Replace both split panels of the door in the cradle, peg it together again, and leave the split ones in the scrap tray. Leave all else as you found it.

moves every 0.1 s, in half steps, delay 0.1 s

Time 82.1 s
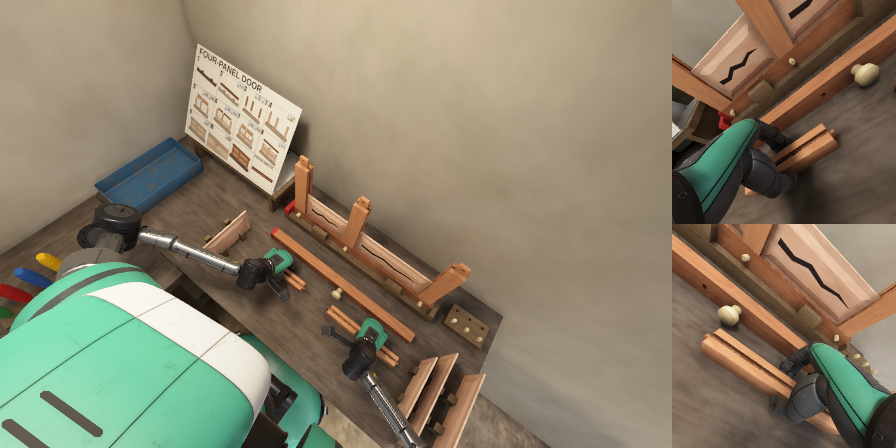C560 R548734288500600500559500581028t515523624i523566626m506566626r490543556l478542551e573658196 L486734334501600500441501419028t515476625i524433625m507433626r490457556l478459551e389669335

Rt500498500i500503500m500503500 L500496500t500502500i500497500m500497500
R500496500t500494500i500508500m500507500r500499502l500499503 L500496500t500506500i500493500m500493500r500501504l500500502
R500492500t500495500i500507500r500498506 L500492500t500504500m500494500l500501503
R500478500t500498500r500499505l501498506 L500478500r500502507l501502506
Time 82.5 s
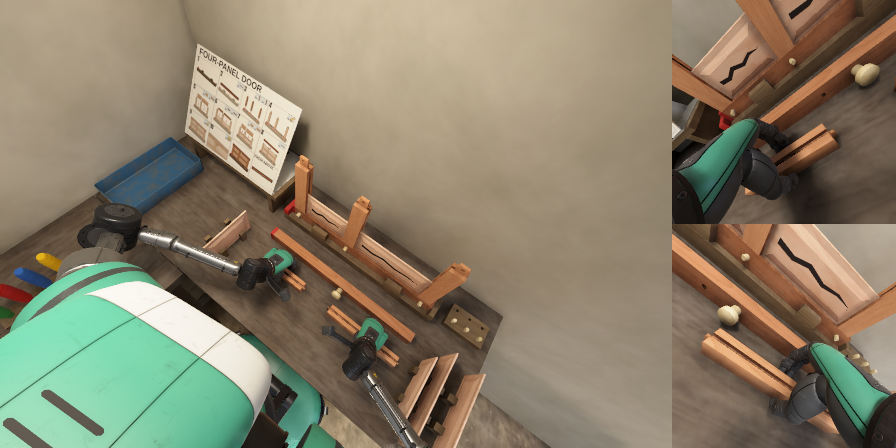C560 R548734288500600500559500581038t515519624i523572626m506571626r490542557l478541552e573658196 L486734334501600500441500419037t514480625i524428625m507428626r490458558l478459552e389669335

R504458503500498500500t500501500l500499503 L502460504t501500500
R518438513498490501500r500500502l500500503 L516440517500504500500r500499503l500500503
R533424523496478500500r500500502l500500502 L529424532501506502500r500500502l500500502
R544420531496468500500r500500502 L542416545501508502500r500500502l500500502e528470528
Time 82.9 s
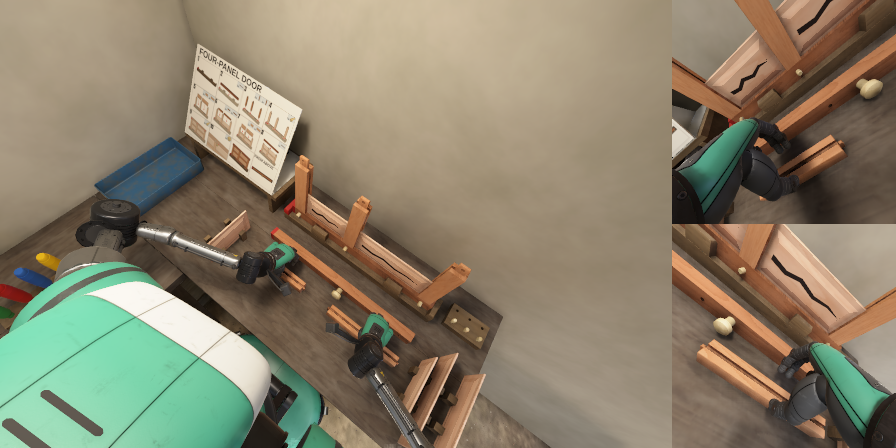C560 R550724290500600499554501584041t515519624i523575626m506574626r490541562l478540557e574654195 L488724336501600501440501420041t515481625i524426625m507426626r490459563l478460557e389667337

R548426531496464502500r500500502 L549416553499510503500r500501502
R544434524496462502500l501500501 L553418558498510501500
R535442515496460500500r500500501 L553418558500508500500
R527454504496460500500r500499501 L554420560500506500500
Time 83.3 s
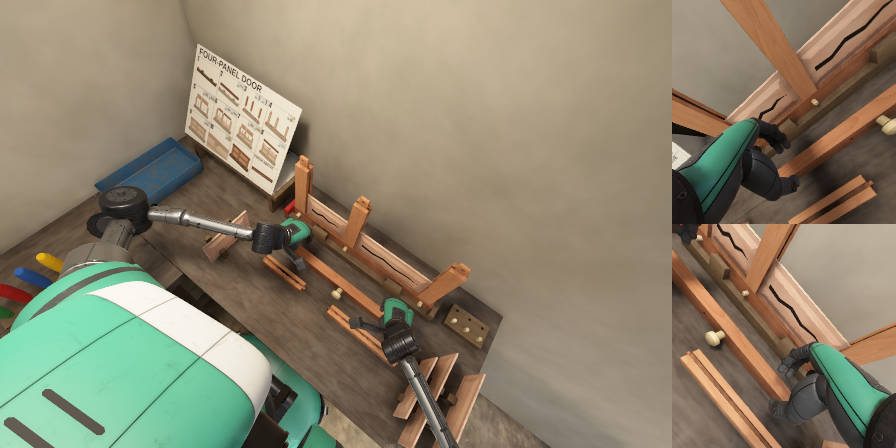C560 R559709295500600495530504595040t515519624i523575626m506574626r490541565l478540559e575646193 L498707348499600500435500424041t515481625i524426625m507426626r490460565l478461559e396661342

R520464494496460500500l500499501 L555422561
R510476481496460500500r500499501 L558430567
R503488471496460502500 L559440573501494497500e562476515
R502496461498462501500 L554454576501488497500e560478511
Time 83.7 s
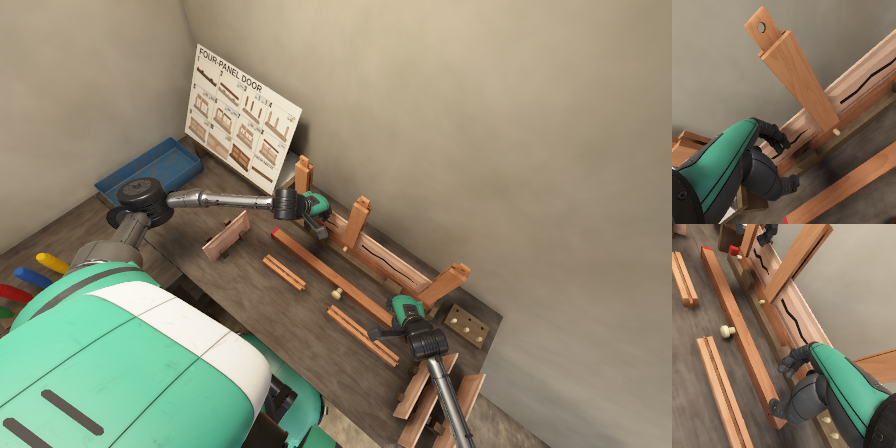C560 R563702293502600492501508600040t515519624i523575626m506574626r490540566l478539560e575642190 L510692361499600500434499425041t515481625i524426625m507426626r490460566l478461559e408657346

R503498455498460501500 L545470571500484496500e553484506
R508498451498460501500 L527500547501488497500
R515498447498460501500 L511522521
R519498442500460500500 L500526504
